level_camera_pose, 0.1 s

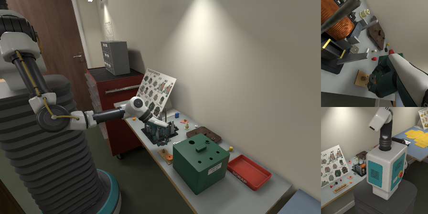R -3 476 569, 12 89 -43, 96 0 27, 11, tips 16 28 124, 15 64 125, 7 45 63, -10 42 56, -22 42 51. Base. Camera 1333, -1 44 90, 100 3 0
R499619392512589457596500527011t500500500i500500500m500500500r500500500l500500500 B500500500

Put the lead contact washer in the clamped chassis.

R496611399509590457597501522000t501511497i502489497
